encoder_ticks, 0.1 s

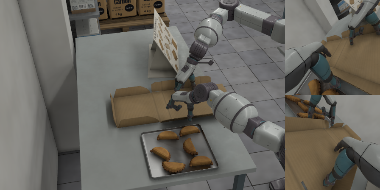R joints 132 65 -103 119 67 -50 37, 710 -227 18, 1 1 -100, 90 44 1, 83, tips 22 -13 151, 22 126 153, 9 54 93. L joints 119 40 -84 105 68 -49 25, 794 -16 61, 12 -12 -99, -69 71 -17, 75, tips 21 7 153, 22 -123 155, 8 -54 93. Torso joints 292. Base. Camera 1153 1310 1195, -11 -79 -60, -98 17 -5
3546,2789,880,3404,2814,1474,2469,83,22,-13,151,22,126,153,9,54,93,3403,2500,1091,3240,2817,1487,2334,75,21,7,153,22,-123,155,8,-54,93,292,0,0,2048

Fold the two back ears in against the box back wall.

3535,2787,872,3399,2806,1483,2468,68,21,-7,152,23,111,157,9,54,93,3407,2475,1083,3230,2804,1486,2355,75,22,7,154,22,-123,155,8,-54,92,292,0,0,2048
